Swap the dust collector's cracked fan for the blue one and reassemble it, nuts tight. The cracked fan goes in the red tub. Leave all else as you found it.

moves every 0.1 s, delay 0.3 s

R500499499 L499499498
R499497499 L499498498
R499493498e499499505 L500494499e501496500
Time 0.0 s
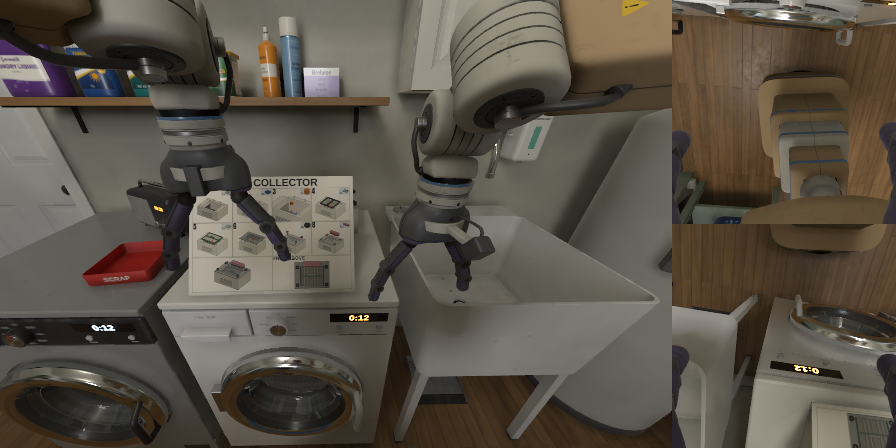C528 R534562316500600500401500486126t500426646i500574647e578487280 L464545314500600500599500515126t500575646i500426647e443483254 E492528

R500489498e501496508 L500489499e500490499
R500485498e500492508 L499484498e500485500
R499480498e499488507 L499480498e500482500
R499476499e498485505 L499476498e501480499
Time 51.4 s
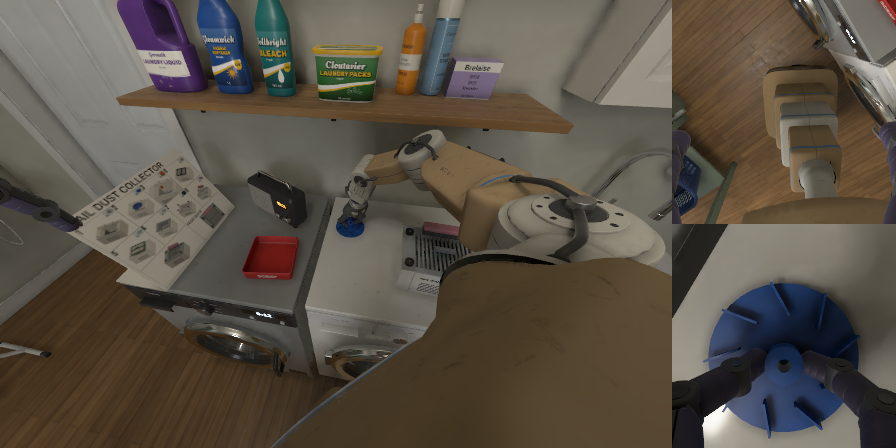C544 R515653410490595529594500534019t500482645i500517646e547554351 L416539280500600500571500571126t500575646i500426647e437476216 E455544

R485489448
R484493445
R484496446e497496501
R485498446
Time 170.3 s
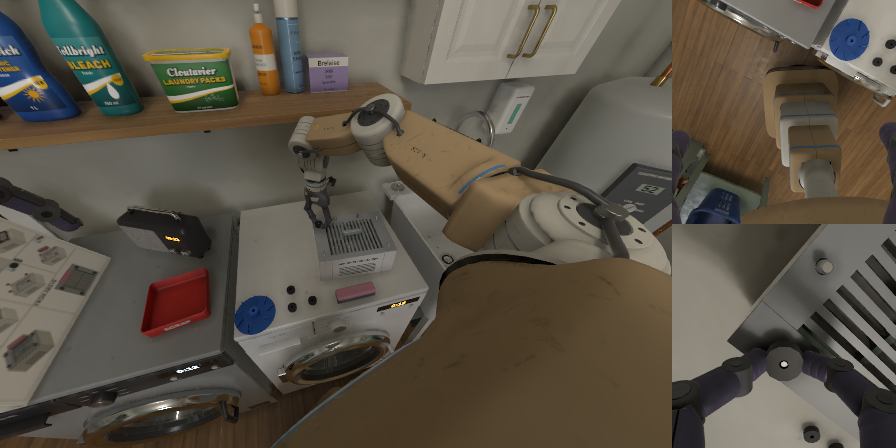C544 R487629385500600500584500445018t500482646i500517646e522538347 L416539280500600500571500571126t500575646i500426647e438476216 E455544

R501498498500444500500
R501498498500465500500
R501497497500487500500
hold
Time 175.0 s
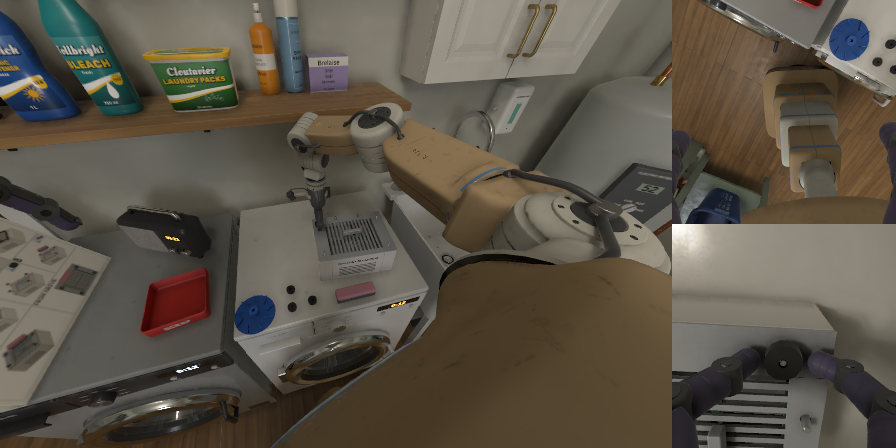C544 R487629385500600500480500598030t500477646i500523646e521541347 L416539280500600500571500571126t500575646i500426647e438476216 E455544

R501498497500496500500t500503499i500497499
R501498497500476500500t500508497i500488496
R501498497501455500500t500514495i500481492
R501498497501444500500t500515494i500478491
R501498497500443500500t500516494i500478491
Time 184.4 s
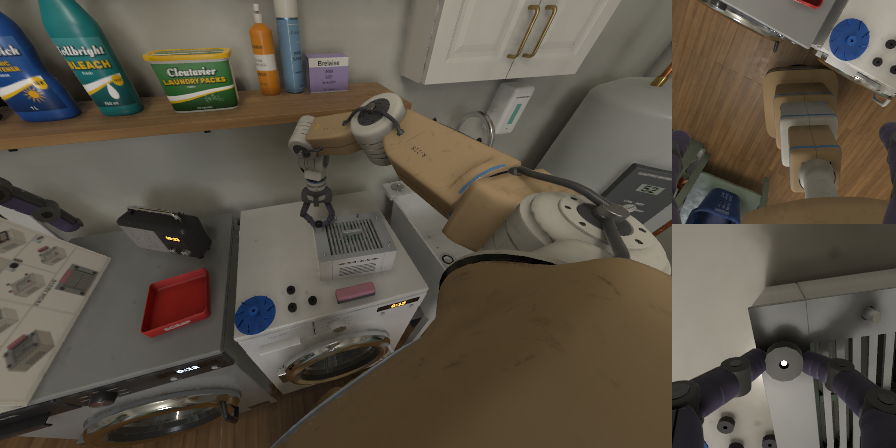C544 R487629385500600500599500512020t500482645i500518646e522538347 L416539280500600500571500571126t500575646i500426647e438476216 E455544

hold
hold
Rt500511496i500484494
R501498497500501500500t500504499i500494499
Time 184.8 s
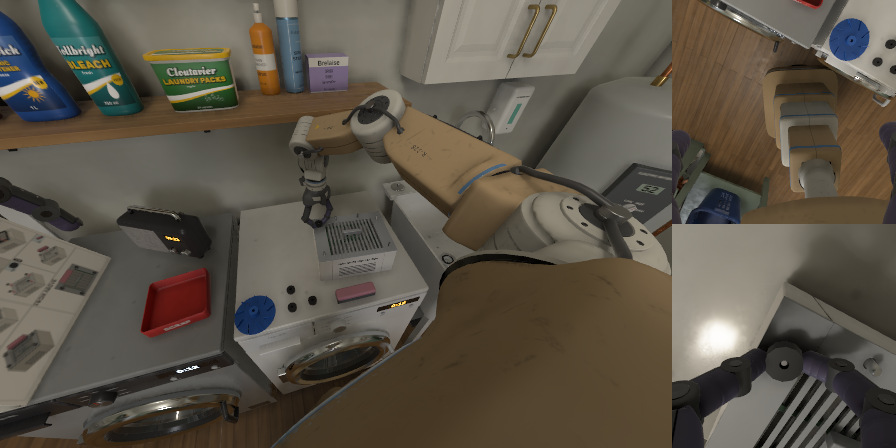C544 R487629385500600500581500559020t500482645i500518646e522537347 L416539280500600500571500571126t500575646i500426647e438476216 E455544

R501498497500502500500t500499500i500501500
R501498497500506500500t500497500i500503500
R501499497500524500500t500495500i500505500
R501499497501544500500
R501498497500555500500i500503500
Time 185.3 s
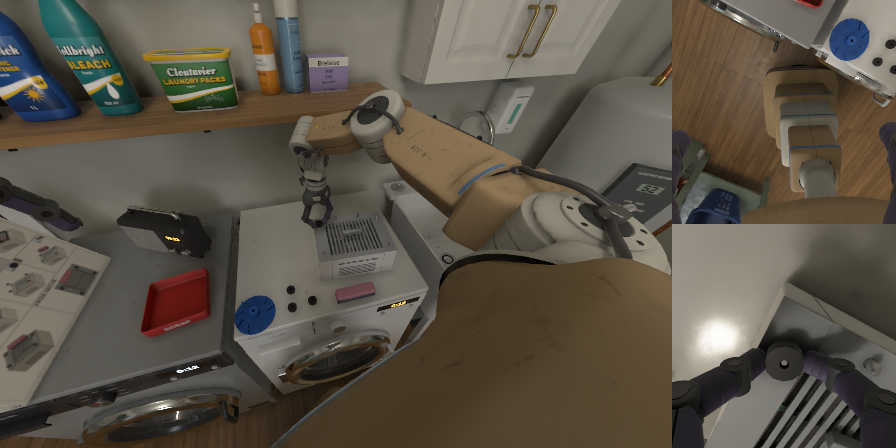C544 R487629385500600500581500558022t500481646i500519647e522537347 L416539280500600500571500571126t500575646i500426647e438476216 E455544

R501498498500558500500t500498500
R501498498500557500500i500501500
R501498497500558500500i500501500
R501498497500557500500e495503498
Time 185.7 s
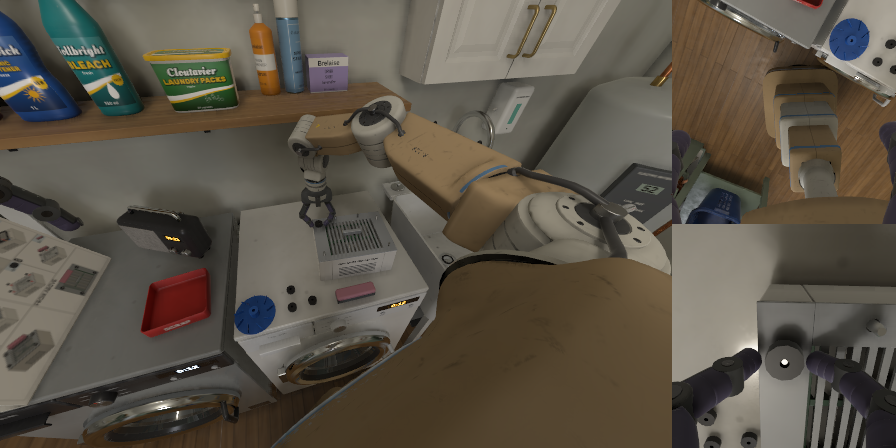C544 R487629385500600500600500506031t500476646i500524647e522539347 L416539280500600500571500571126t500575646i500426647e438476216 E455544

R501499496500558500500
R501498497500558500500e495501498
R502498497500558500500e496500499
R501497497500558500500e495500498
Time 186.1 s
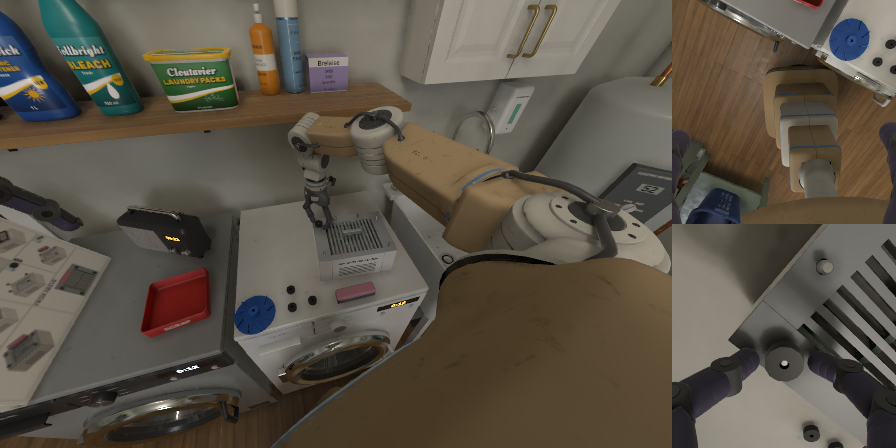C544 R487629385500600500570500429033t500475646i500524647e521542347 L416539280500600500571500571126t500575646i500426647e438476216 E455544

R501498496500557500500e495501499
R501499496500557500500e496502498
R501498497500558500500e495501497
R501498497500558501500
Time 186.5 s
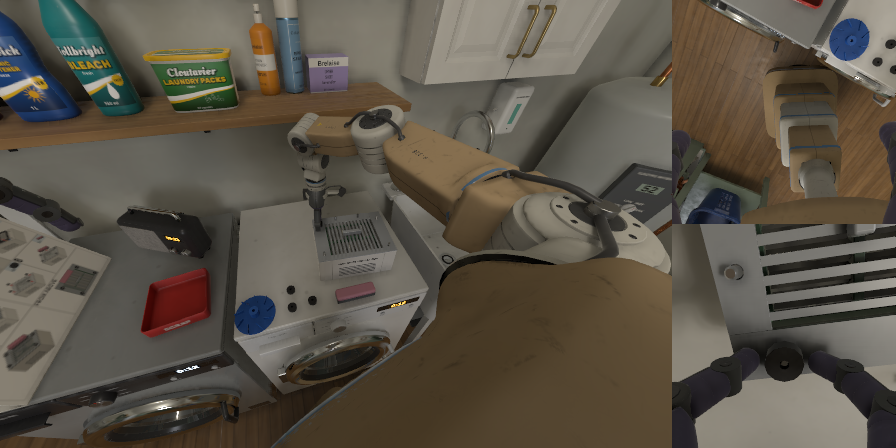C544 R487629385500600501490501400033t500475646i500525647e521542347 L416539280500600500571500571126t500575646i500426647e438476216 E455544

R501498497500558501500e497502499
R502499497499558500500e493500498
R501497497500559500500
R501498497500558500500e496502498
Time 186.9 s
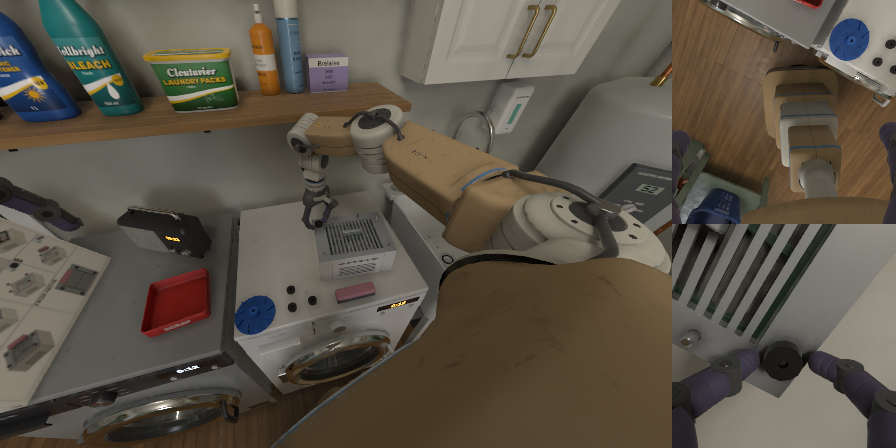C544 R486629385500600501418500443033t500475646i500525647e522542347 L416539280500600500571500571126t500575646i500426647e438476216 E455544

R501498497500558500500
R501498497500558500500e495500498
R501499496500559500500
R501497497500557500500e497501498
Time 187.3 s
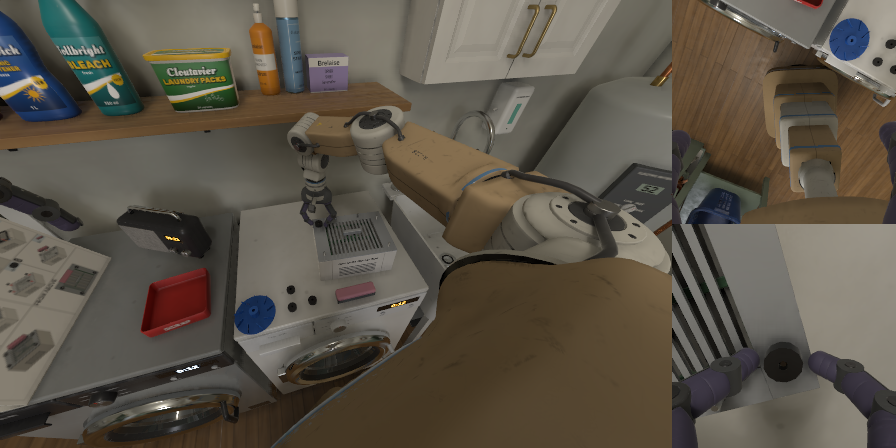C544 R487629385500600500403500525033t500475646i500525647e521542347 L416539280500600500571500571126t500575646i500426647e438476216 E455544

R501498497500554500500 Le499502504
R502498497500534500500
hold
hold
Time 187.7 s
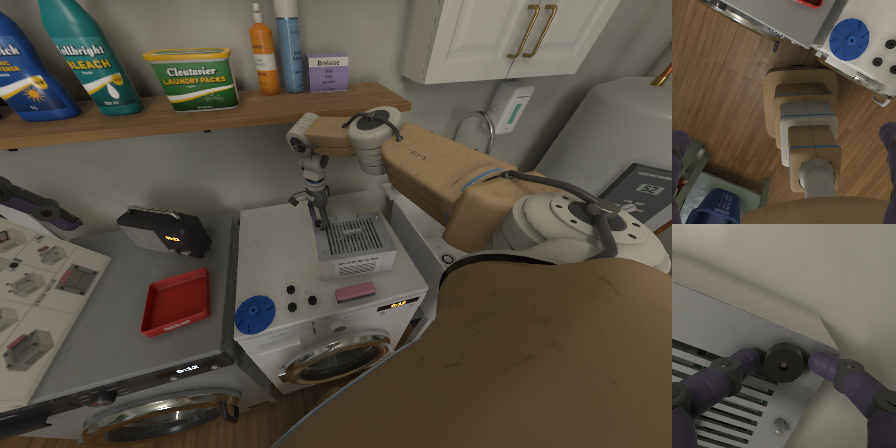C544 R486629385500600500457500590033t500475646i500525647e521542347 L416539280500600500571500571126t500575646i500426647e438476216 E455544

hold
R501497497501500501500t500505500i500495500
hold
R501497497i500495500
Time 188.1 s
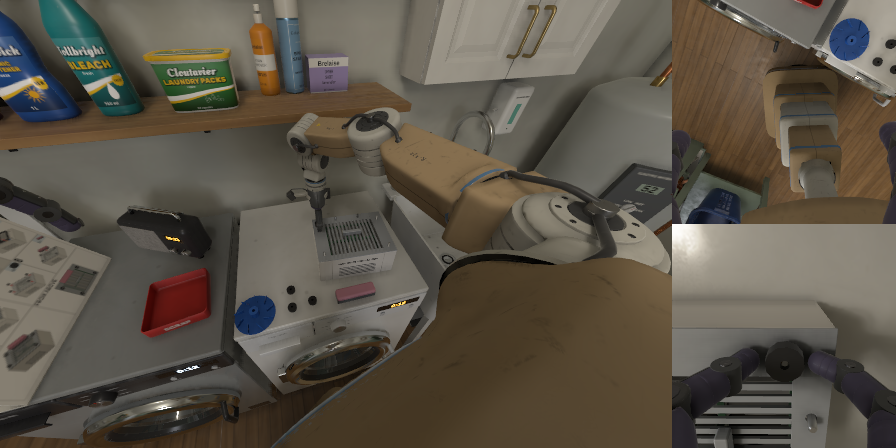C544 R487629385500600500485500599033t500475646i500525647e520543346 L416539280500600500571500571126t500575646i500426647e438477216 E455544

Rt500505500i500495500
Rt500500501i500498500
R501498497500496500500t500505498i500492497
R501498497500476500500t500511495i500483493
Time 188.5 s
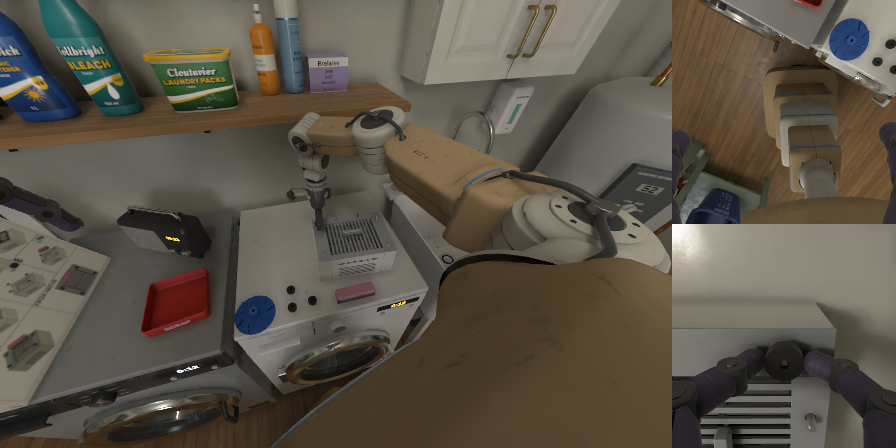C544 R487629385499600500485499599025t500479646i500521647e522542347 L416539280500600500571500571126t500575646i500426647e438477216 E455544

R501498497501454500500t500516493i500477490
R500498497501445500500i500479491
R501498497501443500500
R501497497500442499500
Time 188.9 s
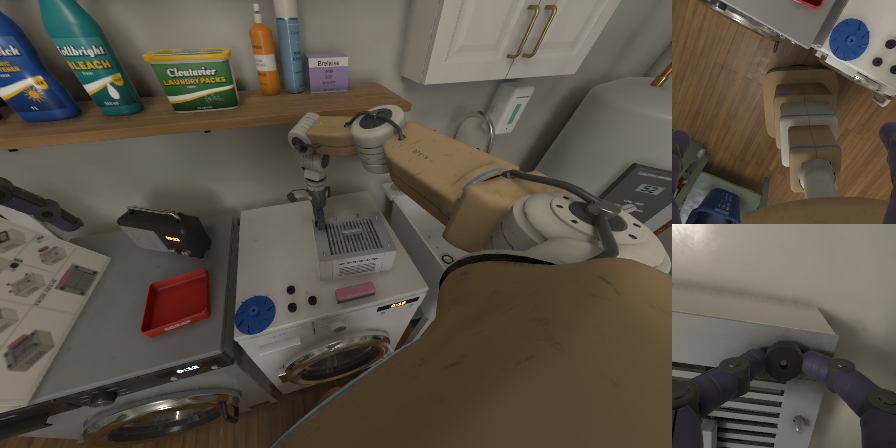C544 R487629385500600500461500592020t500481645i500518646e522542347 L416539280500600500571500571126t500575646i500426647e438476216 E455544

R501497497500442499500
R500498497501441500500
R501498497501443500500e499501498
R501497497500443500500
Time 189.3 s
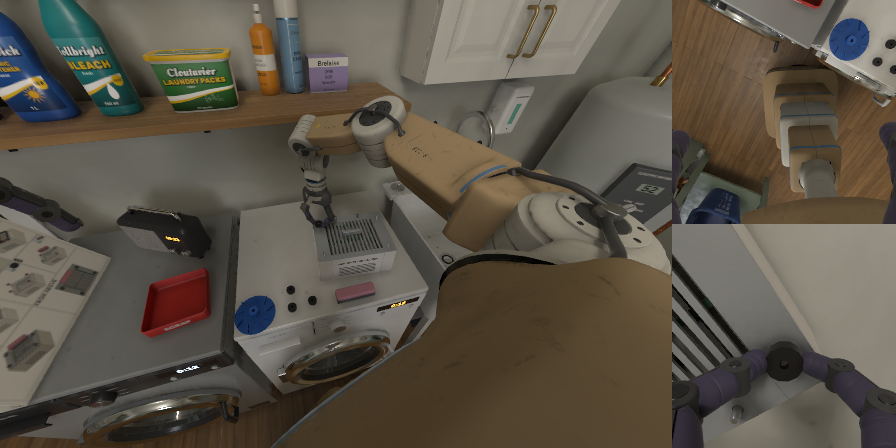C544 R487629385500600500405500531019t500482645i500518646e522539347 L416539280500600500571500571126t500575646i500426647e438476216 E455544

R501498497500442499500e493505498
R500498497501443499500
R501498497501442500500e498503500
R501498497500442500500
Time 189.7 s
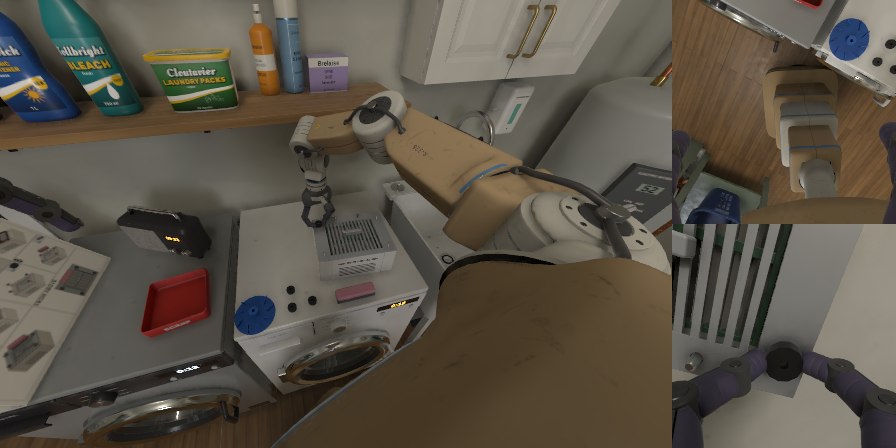C544 R487629385499600500415500448019t500482645i500518646e522537347 L416539280500600500571500571126t500575646i500426647e438476216 E455544

R501498497500442500500e496503498
R500498497501442500500e496504499
R501498497501442500500
R501498497501443499500e495503498
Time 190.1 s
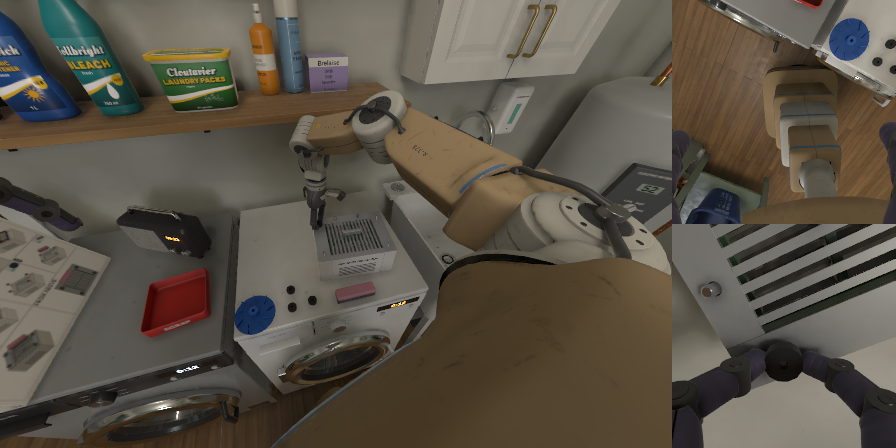C544 R487629385499600500485500401019t500481645i500518646e522537347 L416539280500600500571500571126t500575646i500426647e438476216 E455544

R500498497501442499500
R501498498500441500500e495504498
R501498498500441500500
R501498497501442500500e498504500
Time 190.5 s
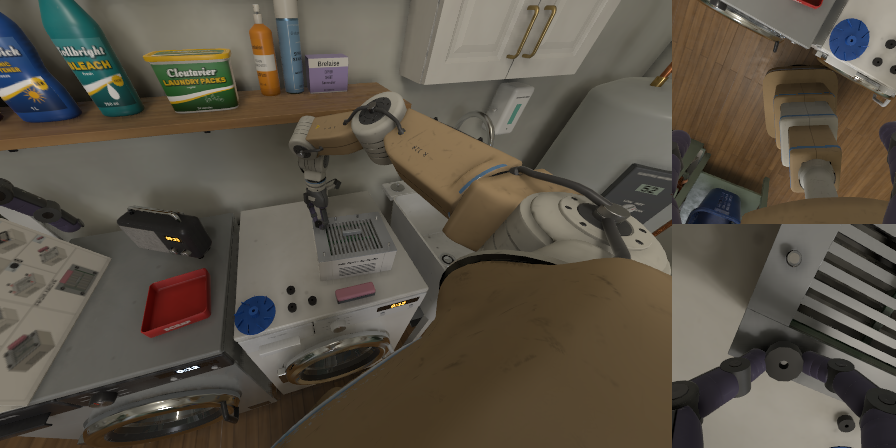C544 R487629385500600501565501424019t500481645i500518646e522537347 L416539280500600500571500571126t500575646i500426647e438476216 E455544

R501497497501442500500
R501497498500442500500e495502498
R500496498501446500500
R501496497501467500500
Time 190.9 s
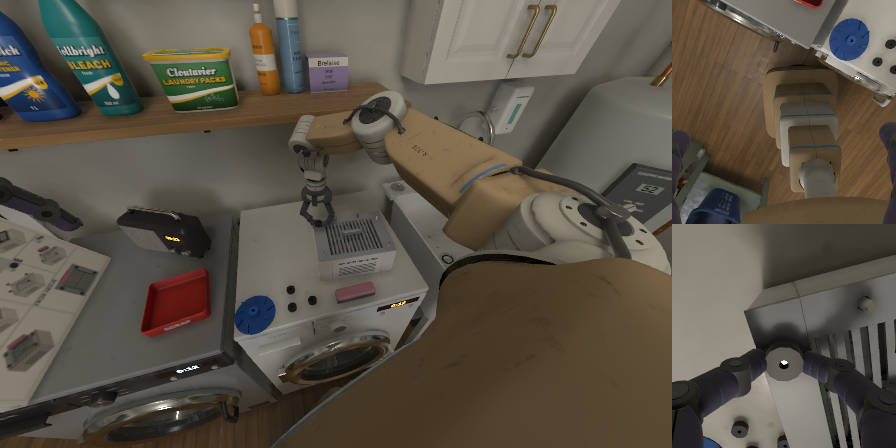C544 R487629385499600501600501500019t500482645i500518646e522537347 L416539280500600500571500571126t500575646i500426647e438476216 E455544

R501494497500488500500
hold
hold
hold
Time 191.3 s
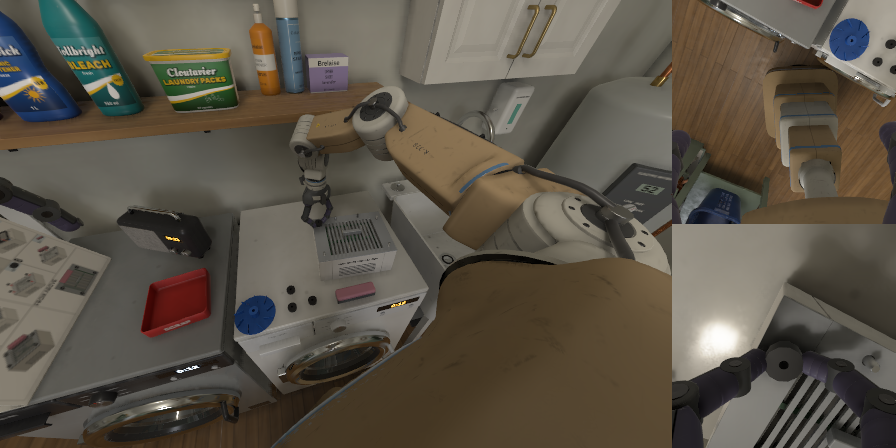C544 R487628385499600501581500559019t500482645i500518646e523536348 L416539280500600500571500571126t500575646i500426647e438477216 E455544

hold
hold
R501499498
hold
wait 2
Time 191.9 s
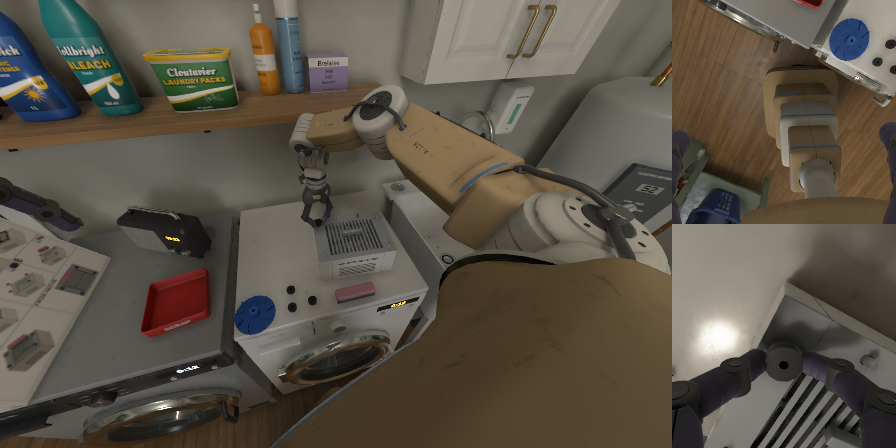C544 R487627385499600500581500559019t500482645i500518646e523535347 L416539280500600500571500571126t500575646i500426647e438477216 E455544

R501489497
R502480496500502500500
R509477490500514500500
R518480483500528500500
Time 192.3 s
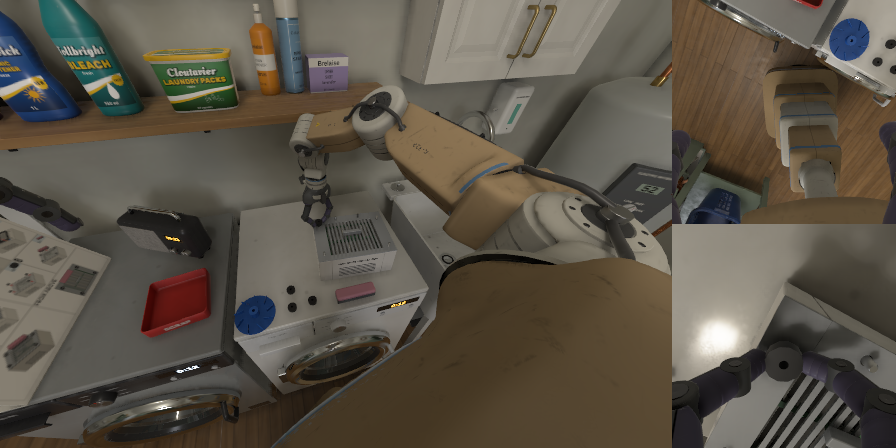C544 R487627385499600500581500559019t500482645i500518646e523535347 L416539280500600500571500571126t500575646i500426647e438477216 E455544

R528482476500541500500
R533484472499547500500
R536487470499550500500e544492503
R536490469499551499500e540489499
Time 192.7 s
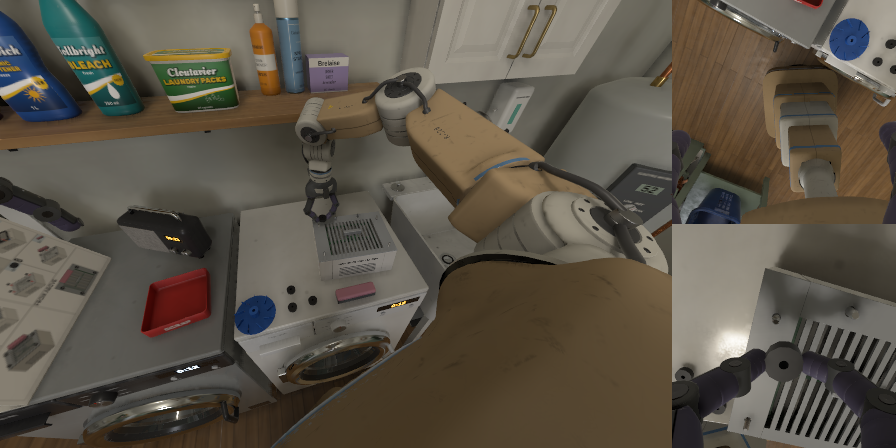C544 R492619381499600501594500534019t500482645i500518646e532529350 L416539280500600500571500571126t500575646i500426647e438476217 E455544

R537494467498551499500e539498498
R537497467498551500500e539501496
R538501468499552500500e538503494
R537505468499551500500e536507492
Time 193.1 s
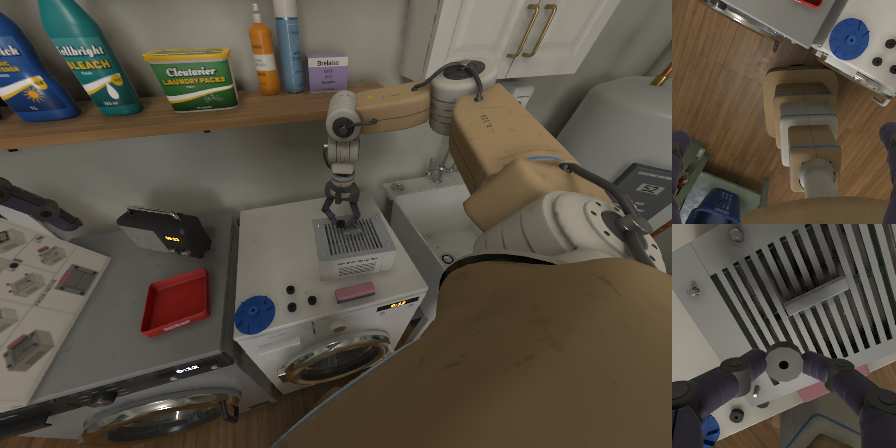C544 R507614369499600502592501462019t500482645i500518646e552526351 L416539280500600500571500571126t500575646i500426647e437477217 E455544

R538509468498551500500
R537514468498551499500
R534522470499550499500
R532530473499547500500
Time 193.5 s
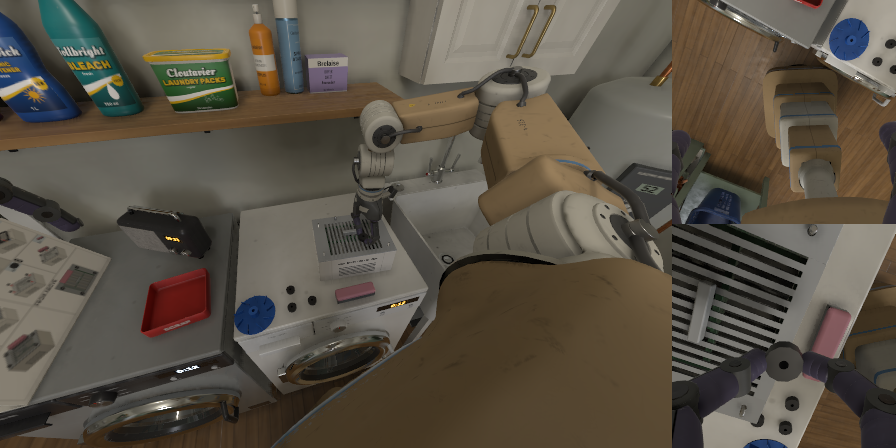C544 R523616356499600502540502409019t500482645i500518646e570527349 L416539280500600500571500571126t500575646i500426647e437476217 E455544

R526539478499540500500
R517543485499529500500
R508544491500517500500
R503541497e490516504
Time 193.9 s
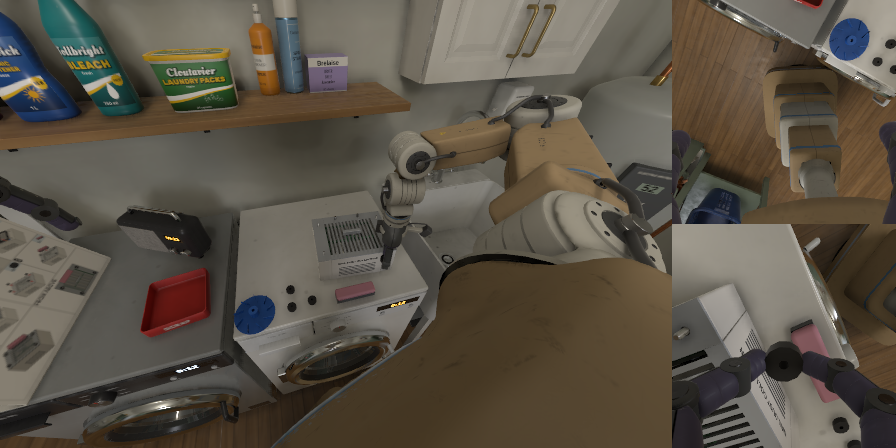C544 R537627344500600501471500404019t500482645i500518646e584536344 L416539280500600500571500571126t500575646i500426647e437477217 E455544

R500538499e489516505
R500534499e488516504
R500526499
R500516498
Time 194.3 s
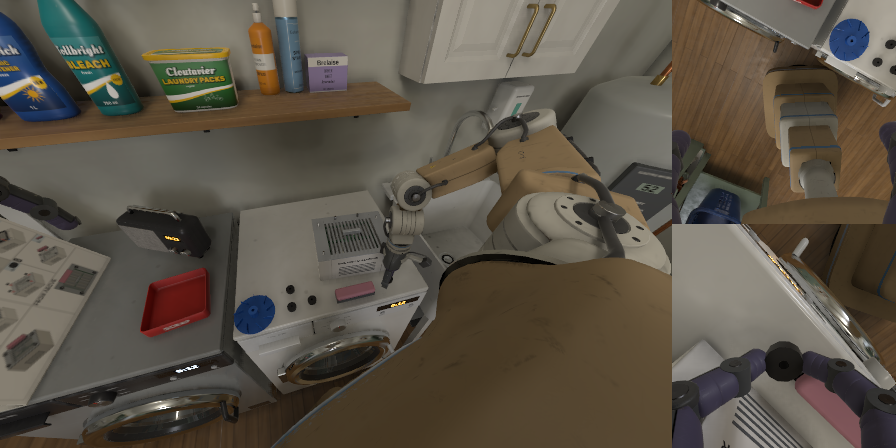C544 R540646342501600500451500413019t500482645i500518646e583542344 L416539280500600500571500571126t500575646i500426647e437477217 E455544

R499507498
hold
R500499499
hold
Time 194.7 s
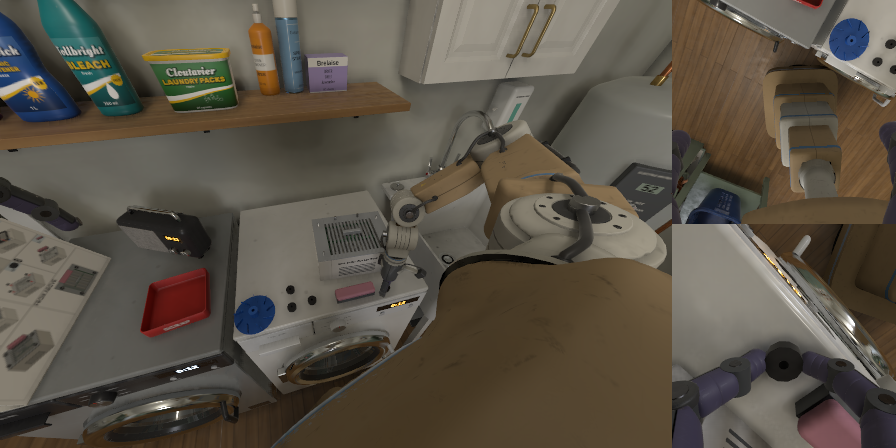C544 R540657341500600500451500413019t500482645i500518646e579548346 L416539280500600500571500571126t500575646i500426647e437477217 E455544

Rt500511496i500485495
Rt500504499i500495499
Rt500499500i500501500
Rt500497500i500503500
Rt500495500i500505500
Rt500493500i500507500
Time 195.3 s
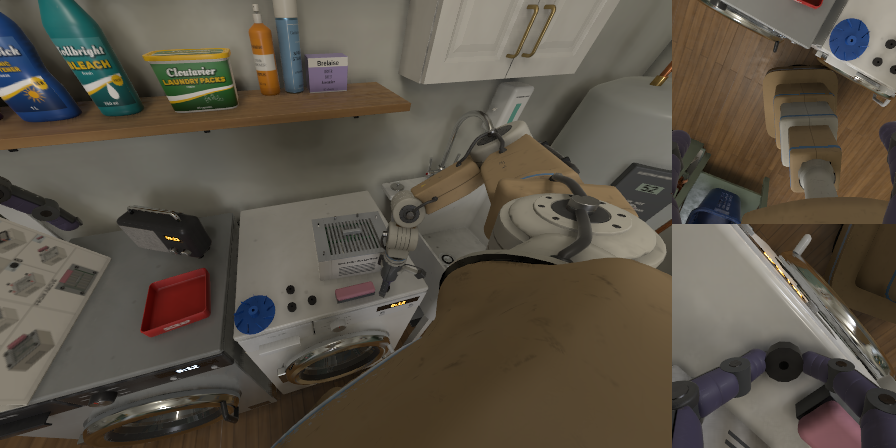C544 R540657342500600500452500413022t500480645i500519646e579548346 L416539280500600500571500571126t500575646i500426647e437477217 E455544

Rt500492501i500508501
Rt500493501i500508501
Rt500495501i500507501
Rt500496501
R500497499t500499500i500501500
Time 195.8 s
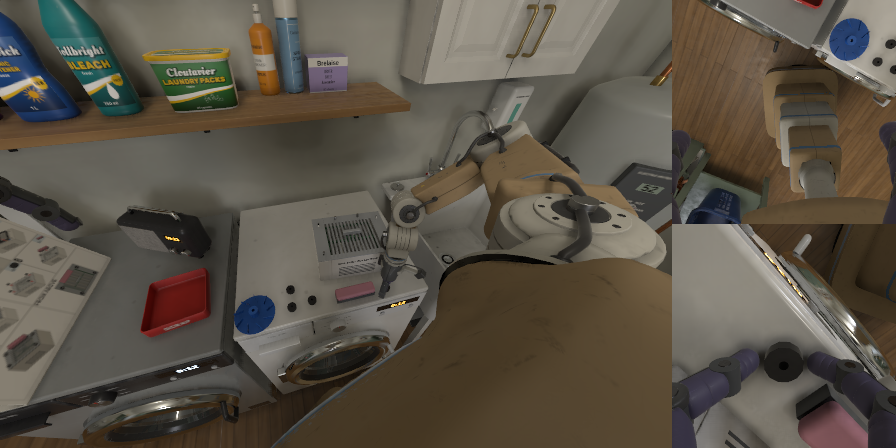C544 R540657342500600500452500412034t500474645i500524646e579548346 L416539280500600500571500571126t500575646i500426647e437477217 E455544

R499489498t500507498i500489498
R499479498t500515496i500479494
R499473498t500516495i500477493
R498471498t500496502i500507502
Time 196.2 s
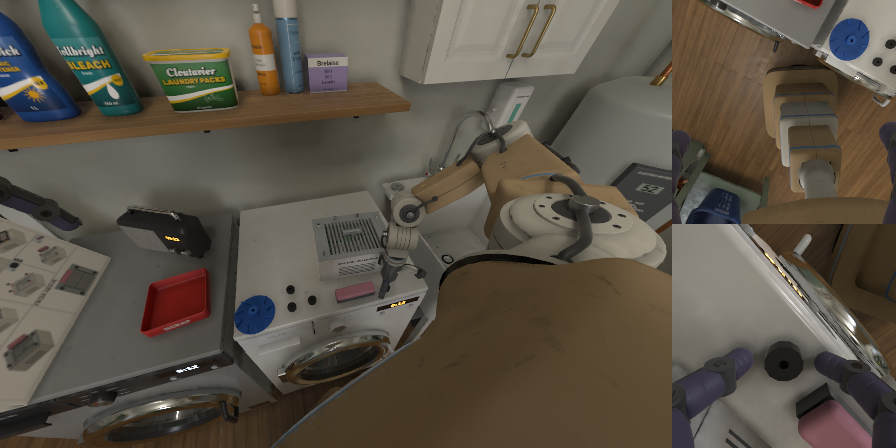C544 R540656342500600500452500413041t500471646i500528646e579548346 L416539280500600500571500571126t500575646i500426647e437477217 E455544

R498470498
R498470498
R499472498
R499477498
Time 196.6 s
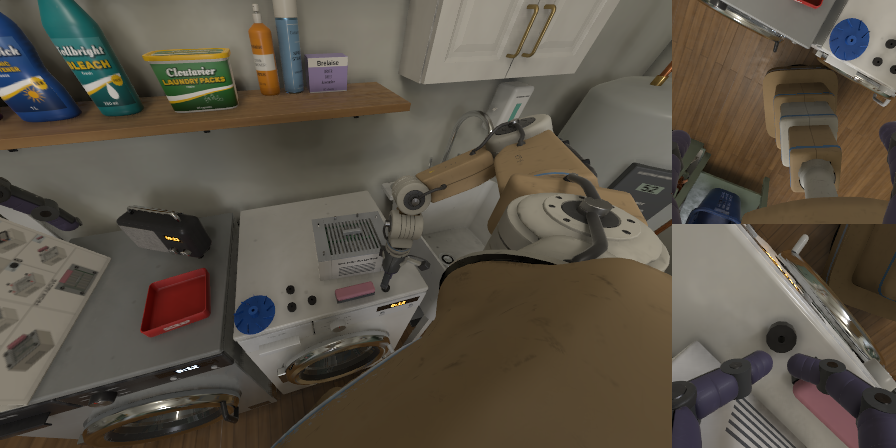C544 R539645341500600501452500412017t500481644i500514643e583544344 L416539280500600500571500571126t500575646i500426647e437477217 E455544

R499486498
hold
hold
hold
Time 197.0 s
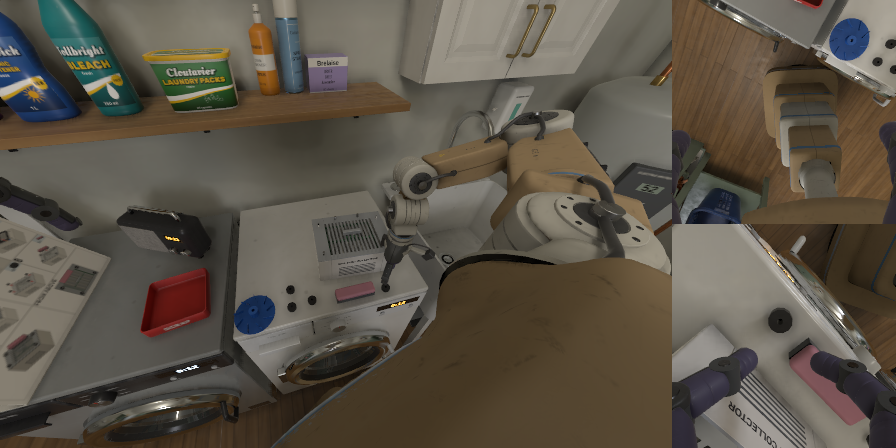C544 R539635341500600501452500413036t500474646i500526646e586541343 L416539280500600500571500571126t500575646i500426647e437477217 E455544

hold
hold
R499499499
hold
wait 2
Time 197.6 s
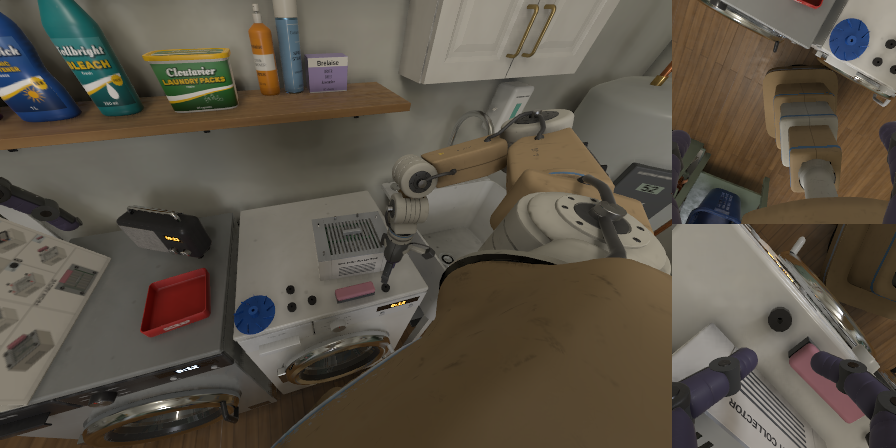C544 R539635341500600500452500412036t500473646i500526646e586541343 L416539280500600500571500571126t500575646i500426647e437477217 E455544

B501502500
B505510500
B511520500
B517530500
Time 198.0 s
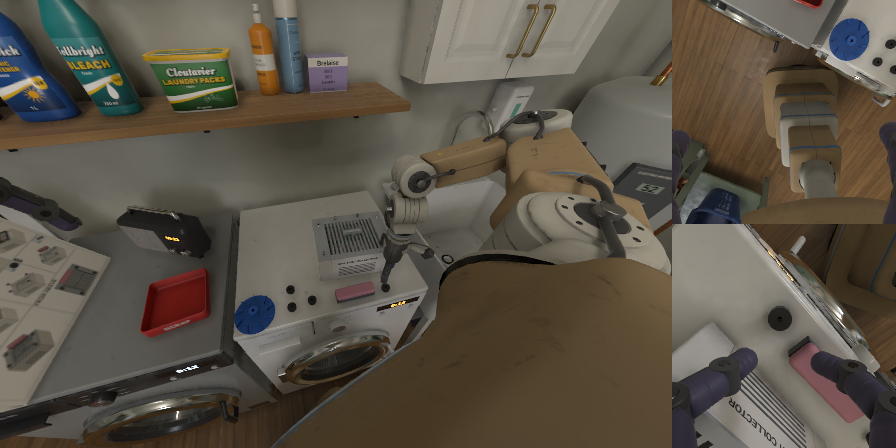C544 R539635341500600500452500412036t500473646i500526646e585541343 L416539280500600500571500571126t500575646i500426647e437477217 E455544

B522539500
B526546500
B529553500
B531555500
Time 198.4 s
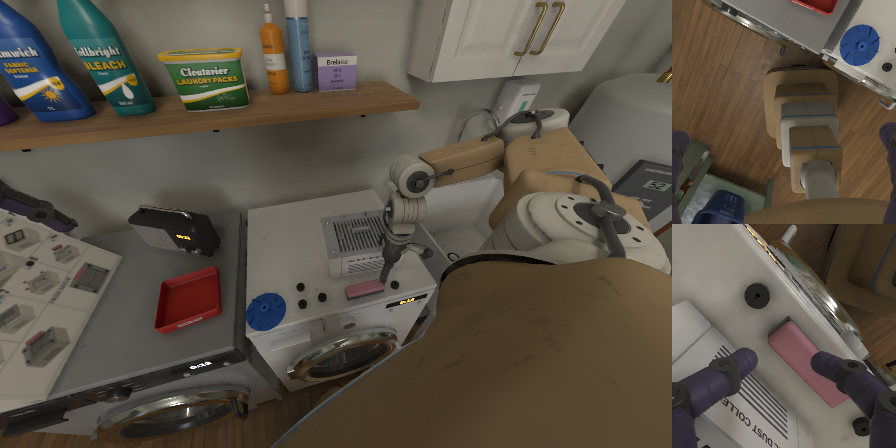C544 R537635341500600500452500412036t500473646i500526646e585541344 L414539280500600500571500571126t500575646i500426647e437477217 E455544

R501498498 B532557500
B532557500
B529553501
B527549501
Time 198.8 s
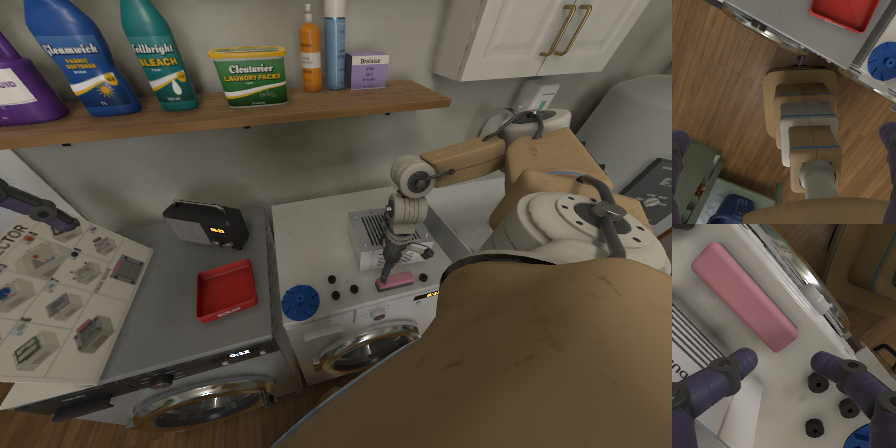C544 R538635341500600500452500412036t500473646i500526646e588541344 L415539280500600500571500571126t500575646i500426647e440477218 E455544

B524542500
B519533500
B513525500
B507514500
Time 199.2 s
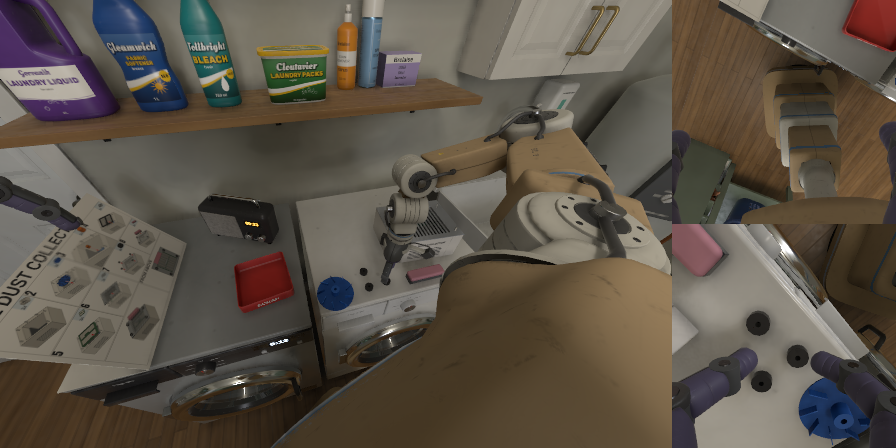C544 R539634341500600500452500412036t500473646i500526646e589541344 L416539280500600500571500571126t500575646i500426647e441477218 E455544

hold
hold
hold
hold
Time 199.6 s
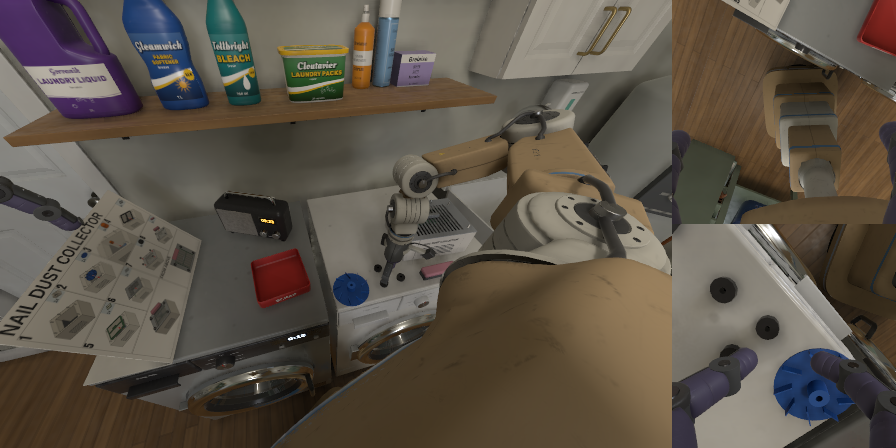C544 R540634341500600501452501413036t500473646i500526646e588541343 L417539280500600500571500571126t500575646i500426647e439477217 E455544

hold
hold
hold
hold
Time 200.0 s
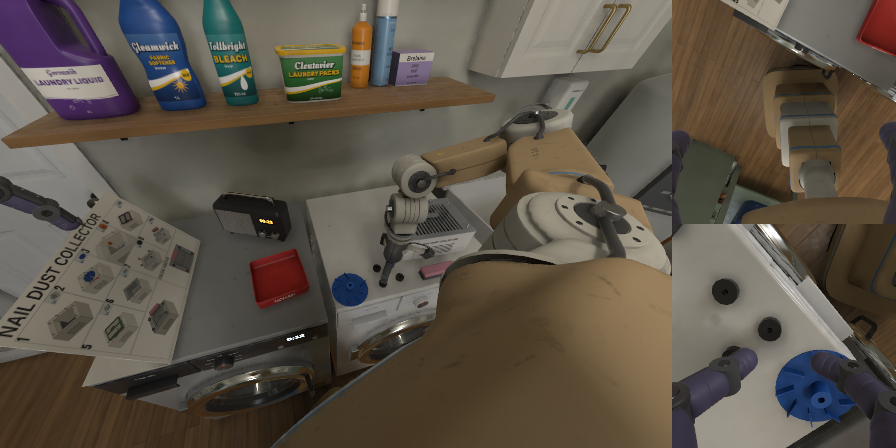C544 R538635341500600500452500413036t500473646i500526646e585541343 L416539280500600500571500571126t500575646i500426647e437477217 E455544

R500491511500497500500t500504500i500496501
R500483525500493500500t500504499i500496499
R507479538500489500500t500509497i500489497
R516479546500485500500t500503499i500495499
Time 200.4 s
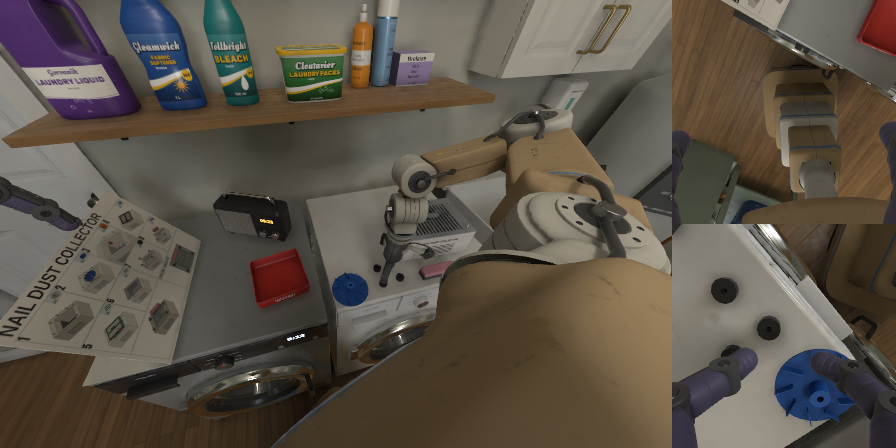C544 R539634342500600500452500412036t500473646i500526646e585541343 L416539280500600500571500571126t500575646i500426647e437477217 E455544

R525480548501483500500t500507498i500489497
R531482547501483500500t500497502i500503502
R535485545501484499500
R538487544501484499500
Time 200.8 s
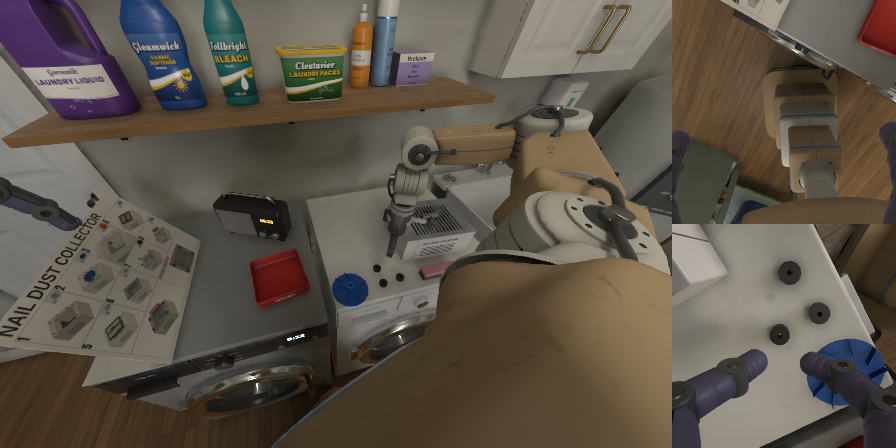C544 R543626360499600500469499405021t500480645i500518645e589539341 L416539280500600500571500571126t500575646i500426647e437477217 E455544

R541489542501483499500
R544492540501484499500
R547495536502485499500i500501500
R548498531502486498500
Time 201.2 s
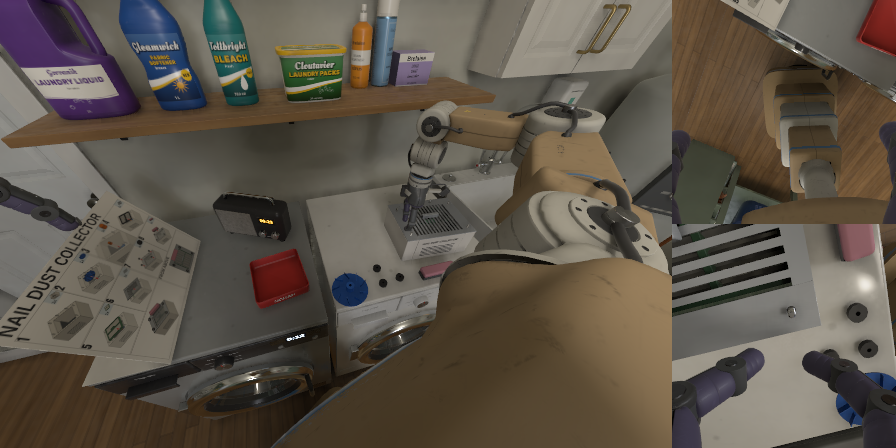C544 R558620379499600499493499400026t500478646i500521647e590538340 L416539280500600500571500571126t500575646i500426647e437477217 E455544

R542500522502489498500
R532502513502493498500
R518501505
hold
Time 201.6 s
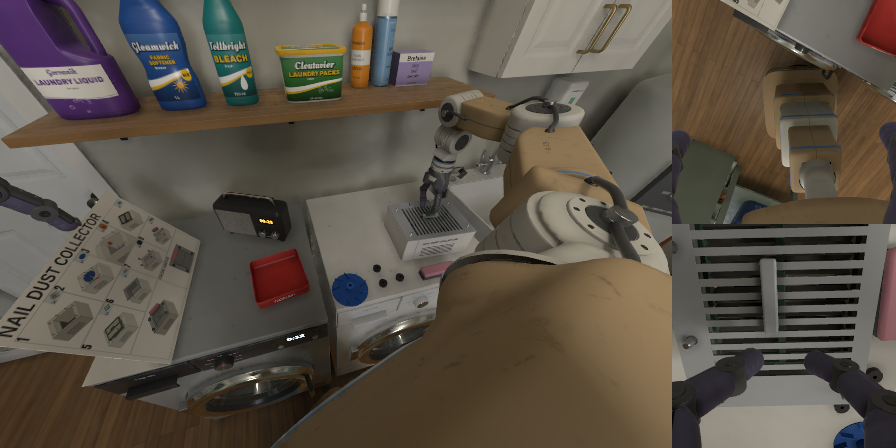C544 R577619394499600499514499401027t500478646i500522647e585538343 L416539280500600500571500571126t500575646i500426647e437477217 E455544

hold
hold
L500499498
R500498497500500500500
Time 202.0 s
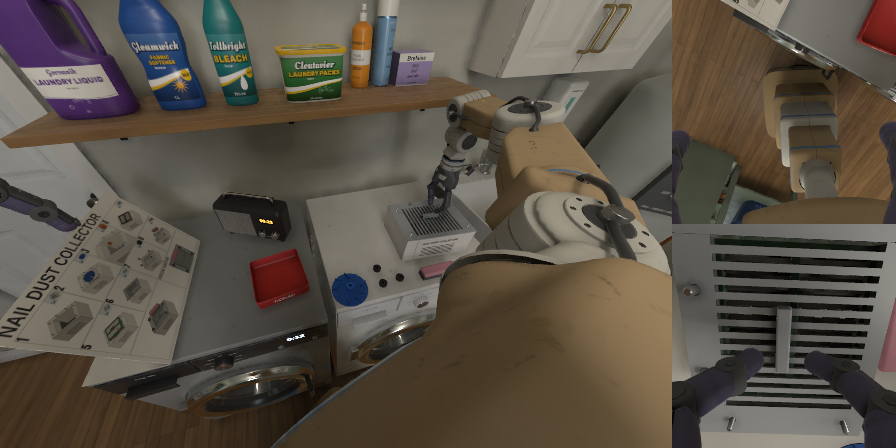C544 R584620397500600500519500402027t500478646i500522647e581538345 L416539280500600500571500571126t500575646i500426647e437477216 E455544

hold
hold
R499508496
R499518495
R499520496
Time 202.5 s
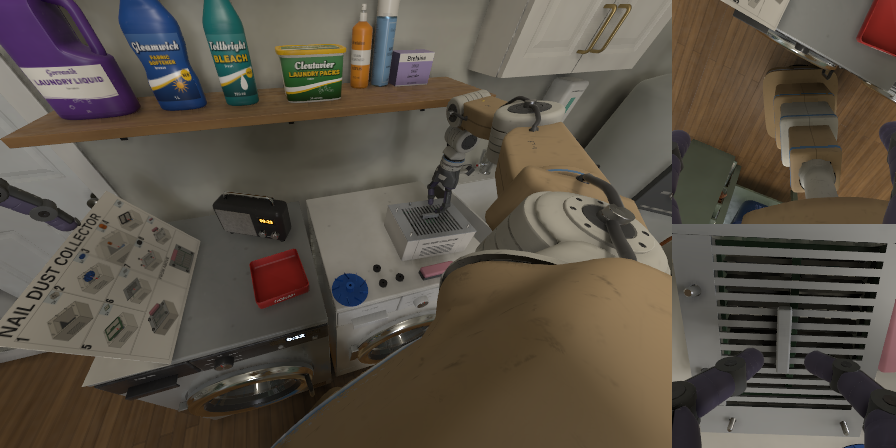C544 R584620397500600500518500402027t500478646i500522647e581538345 L415539280500600500571500571126t500575646i500426647e437477217 E455544

R499516497
R499508497
hold
hold
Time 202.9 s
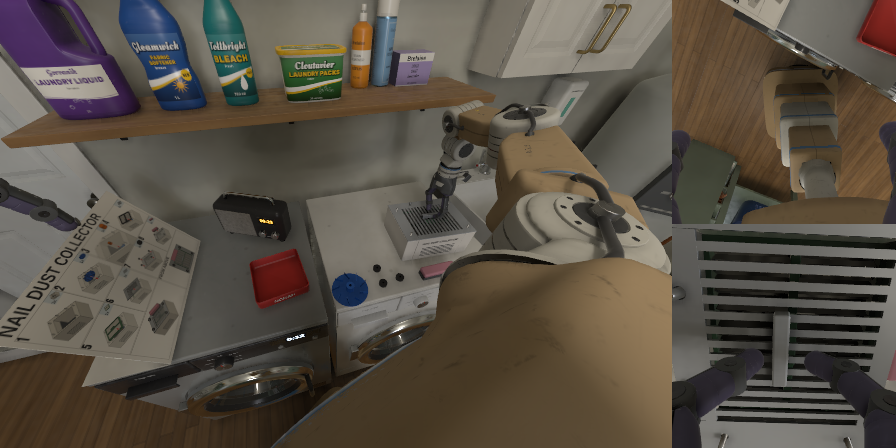C544 R584627396500600500519500402028t500478646i500522647e581541345 L415539280500600500571500571126t500575646i500426647e437477217 E455544

Rt500506500i500495500
hold
Rt500506500i500495500
Rt500506500i500495500
